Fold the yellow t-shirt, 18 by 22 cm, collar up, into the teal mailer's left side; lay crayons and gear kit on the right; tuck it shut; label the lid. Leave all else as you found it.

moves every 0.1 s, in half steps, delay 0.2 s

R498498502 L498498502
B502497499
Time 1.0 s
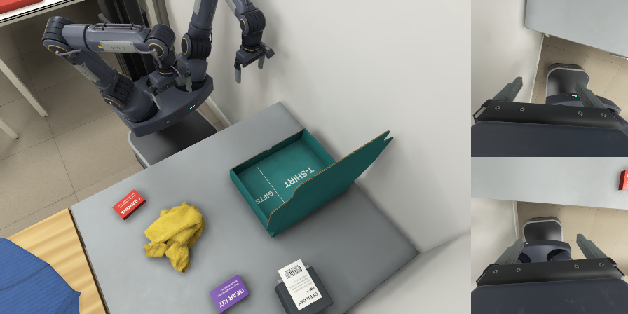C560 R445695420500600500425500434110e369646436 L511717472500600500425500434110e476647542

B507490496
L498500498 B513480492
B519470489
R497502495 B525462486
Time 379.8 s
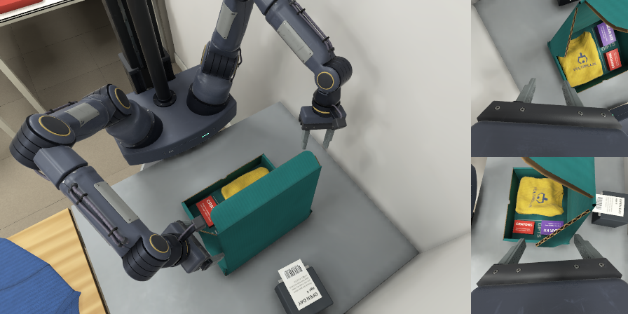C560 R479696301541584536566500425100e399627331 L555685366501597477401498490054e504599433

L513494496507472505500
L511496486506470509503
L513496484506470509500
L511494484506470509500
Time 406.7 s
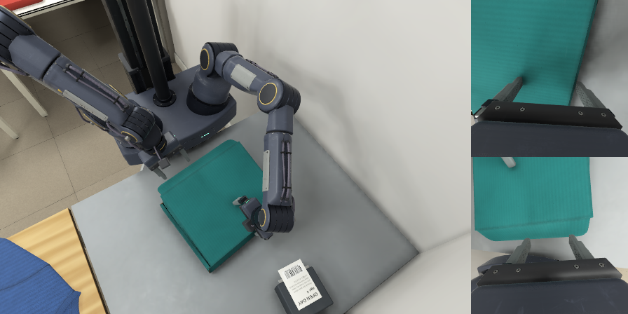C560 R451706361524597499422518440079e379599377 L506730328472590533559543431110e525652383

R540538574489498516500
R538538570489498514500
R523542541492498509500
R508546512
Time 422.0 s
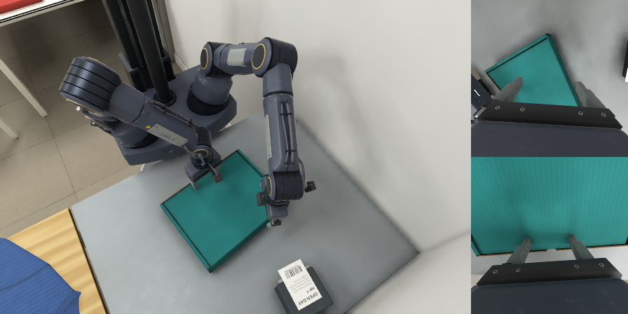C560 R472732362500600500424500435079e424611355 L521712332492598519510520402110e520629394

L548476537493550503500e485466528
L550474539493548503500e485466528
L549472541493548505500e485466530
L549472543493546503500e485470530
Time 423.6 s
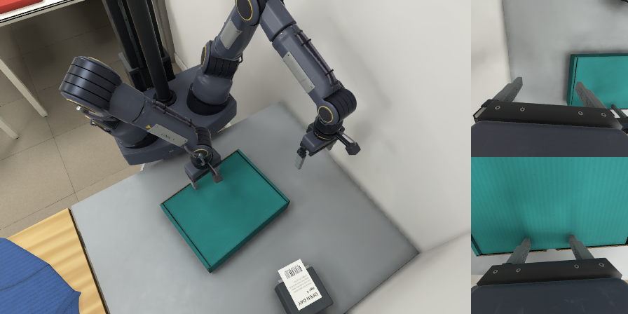C560 R472732362500600500424500435079e424611355 L556694363500600501416500446110e510606419

hold
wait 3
L496500501
hold
hold
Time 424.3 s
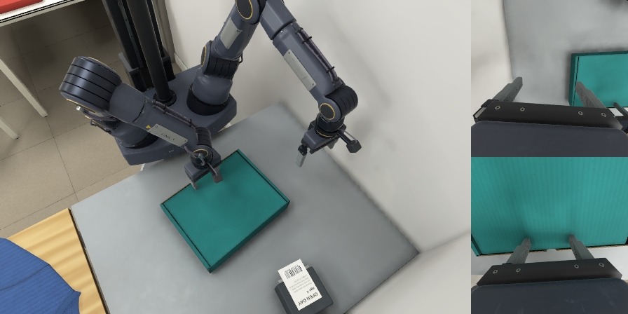C560 R472732362500600500424500435079e424611355 L556694364500600500415500447110e510605420

hold
R500492500
R500484502
R500480502
R498480502
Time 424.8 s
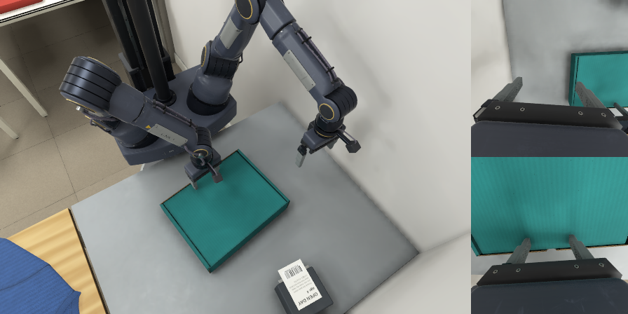C560 R472732362500600500424500436079e424611355 L556694364500600500415500447110e510605420

R498480500
R498480498500498500503
R491486484500488500500
R483488471500476500505
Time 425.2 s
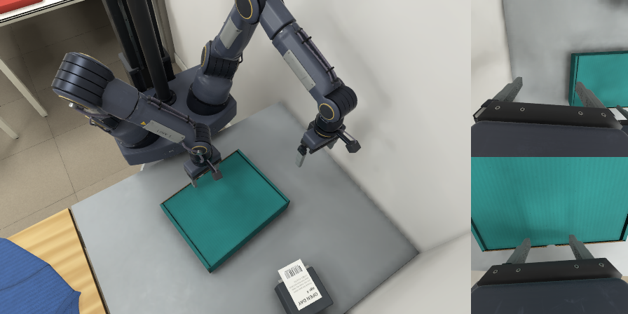C560 R472727362500600500424500436079e420610356 L556694364500600500415500447110e510605420

R478490466500470500500 L498498500
R476490465500470500503
R478490466500470500500e465506480
R478490464500470500500
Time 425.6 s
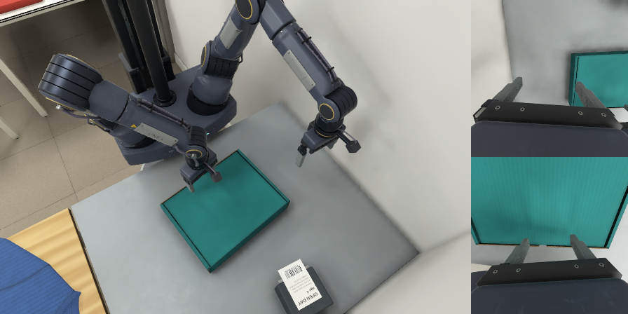C560 R469725356500600500434500425084e415609354 L556694364500600500415500447110e510605420

R478490464500468500500
R478490464498468500504
R476490463498470500500
R478490466500470500500
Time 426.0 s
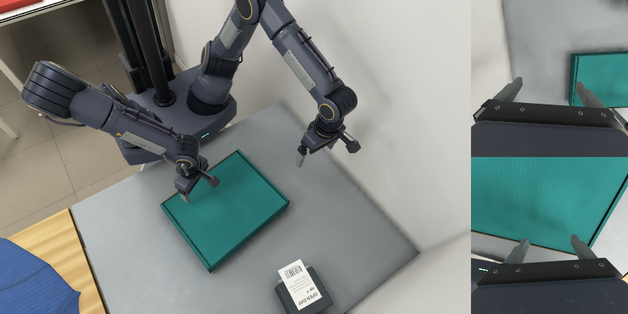C560 R464723348500600501453501412087e407610350 L556694364500600500415500447110e510605420

R478490466500470500500
R478490466500470500504
R478490464500470500500
R480492466500470500500
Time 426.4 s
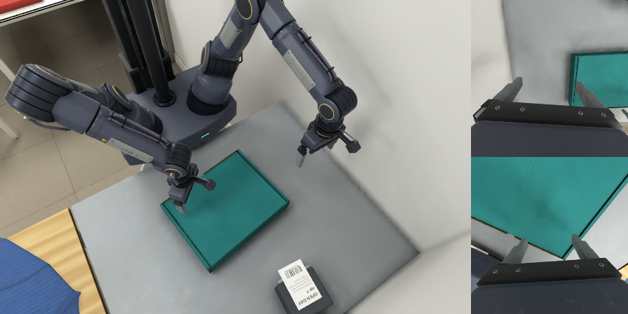C560 R459721340500600500475500403091e401611348 L556694364500600500415500447110e510605420

R480498466500468500500
R483506469498468500500
R485510471498468500500
R487508471500468500503
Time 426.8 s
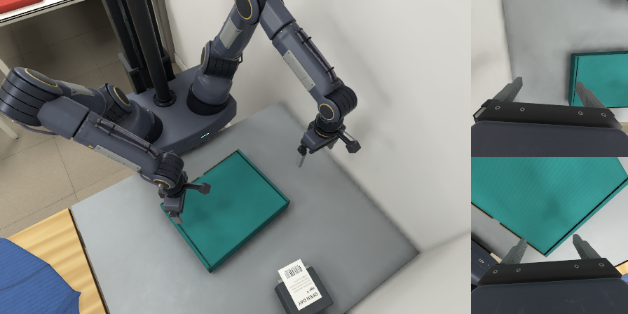C560 R455719332500600501498501400095e395612347 L556694364500600500415500447110e510605420

R485508469500466500500
R485510471500468500500
R485508471500468500500
R485508471498468500504
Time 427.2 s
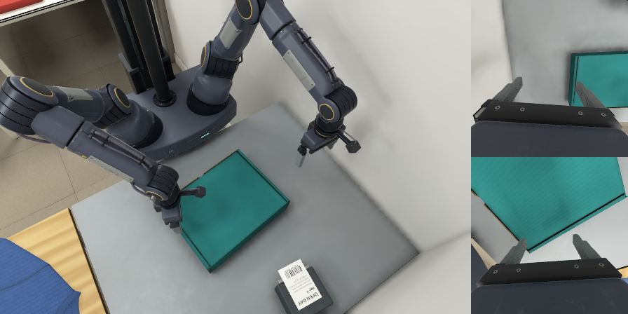C560 R452722325500600501523501403095e393615344 L556694364500600500415500447110e510605420

R485508471498468500500
R487508471500468500500
R485508471500468500500
R487512471500468500500
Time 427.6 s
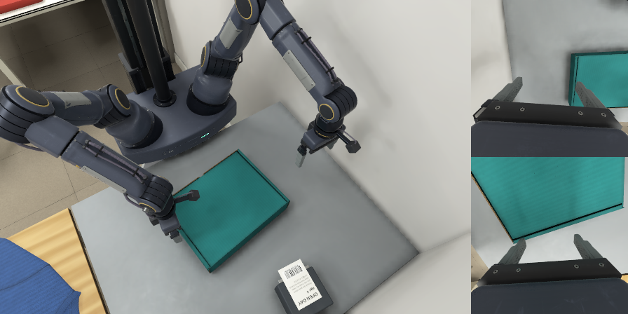C560 R449724319500600500546500411099e390617341 L556694364500600500415500447110e510605420

R492524486500480500500
R502538500e507524475
R505546507
R505546505
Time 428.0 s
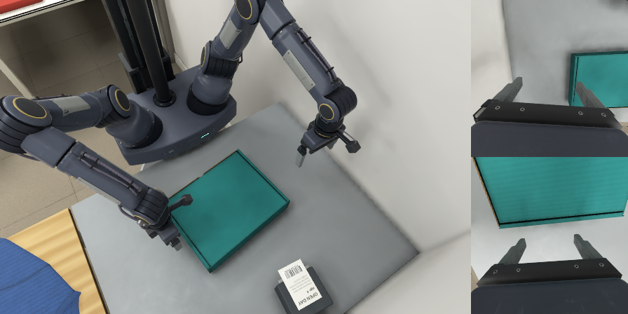C560 R447727313500600501564501423099e389621337 L556694364500600500415500447110e510605420

R507546505
R507542507
R501524506
R500506502
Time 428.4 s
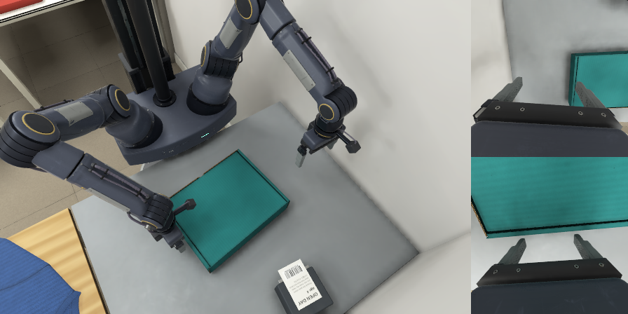C560 R448738314500600501564500423099e392627332 L556694364500600500415500447110e510605420

hold
hold
R503500507
R508498510
R510498510
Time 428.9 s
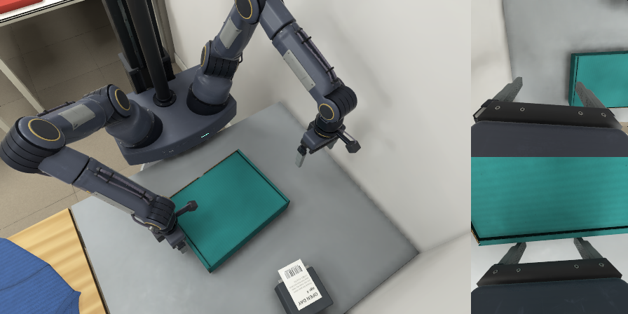C560 R448741315500600501564500423099e394628331 L556694364500600500415500447110e510605420

R510498510
R512500510
R514498513
R516498513500502500500
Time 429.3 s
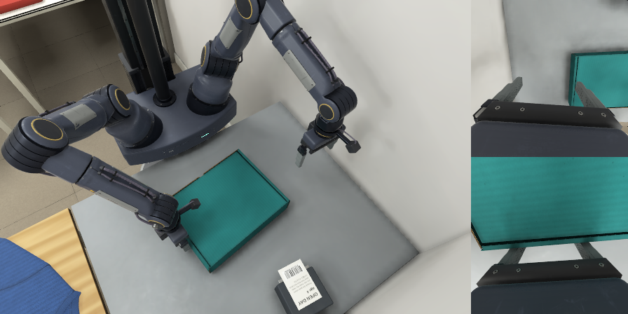C560 R450741316500600500564500423099e396628331 L556694364500600500415500447110e510605420

R518498513
R516498511498502500500
R516498511498502500500
R525498519500504500500
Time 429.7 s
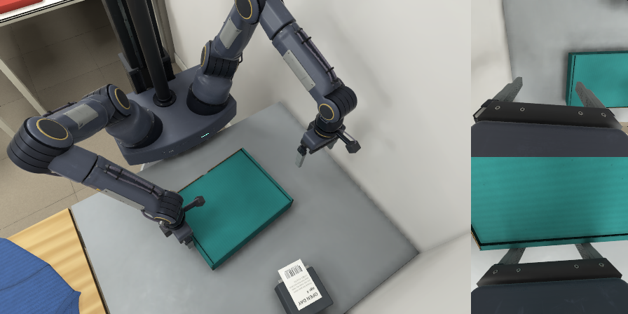C560 R454741319500600501563501422099e398628330 L556694364500600500415500447110e510605420

R535498522
R538498525500504500500
R538498525500506500500
R538498525
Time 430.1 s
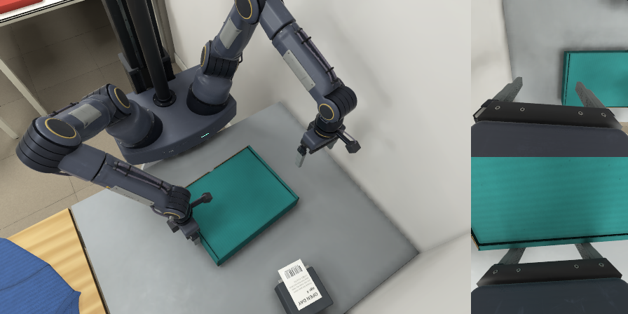C560 R459741322500600500562500421099e403628331 L556694364500600500415500447110e510605420

R538498525500504498500
R538500527500504498500
R538500527500504500500
R538498525500504500500
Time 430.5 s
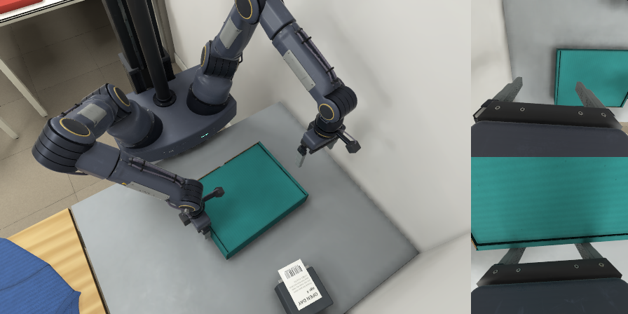C560 R467741327500600500559500419099e410629331 L556694364500600500415500447110e510605420

R538498525500506500500e528510501
R536498525
R536498525500504500500
R538498525500504498500
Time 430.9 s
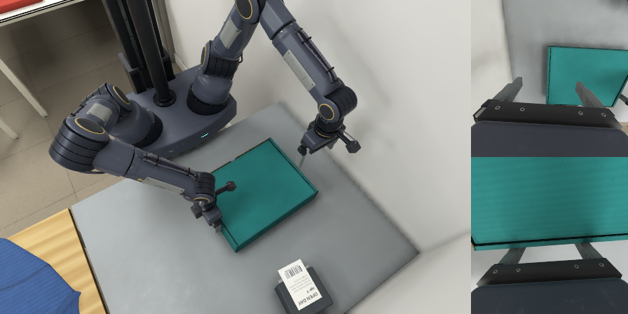C560 R476741332500600500556501417099e417630332 L556694364500600500415500447110e510605420

R538498525498504498500
R537498521
R535500520500502500500
R535500518
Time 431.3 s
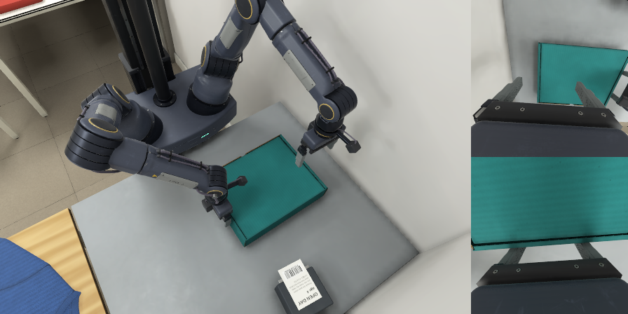C560 R484741337500600500554500416099e424632334 L556694364500600500415500447110e509605420

R536498517
R538498517
R535498518
R535498518
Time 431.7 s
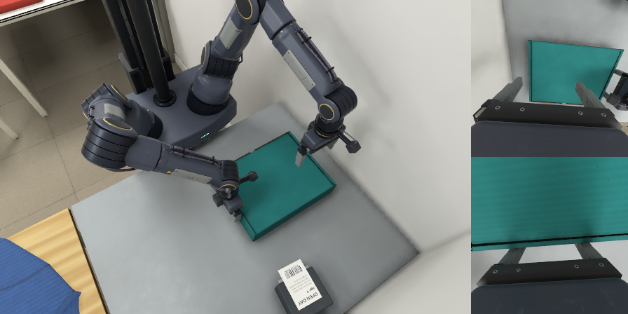C560 R492741341500600500553500415099e431634335 L556694364500600500415500447110e509605420

R534498516
R526500513
R517498509
R511498506
